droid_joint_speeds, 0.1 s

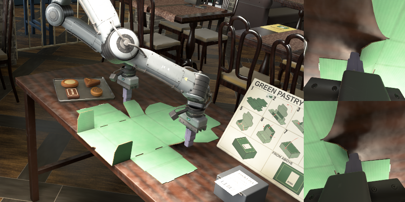R joints 27 18 -26 48 -54 -54 34, 487 -259 827, -2 3 -100, 53 -85 -4, 0. L joints -17 2 -30 91 19 -73 43, 273 80 825, 2 -3 -100, 53 -85 4, 0. Torso joints 644. Base. Camera 163 -1422 1545, 13 90 -43, 99 -10 9

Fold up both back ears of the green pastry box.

[-0.16, -0.09, 0.32, 0.43, -0.69, -0.30, 0.55, 1.00, 0.09, -0.09, -0.11, 0.17, 0.05, -0.14, 0.01, 1.00, 0.000, 0.000, 0.000, 0.00]
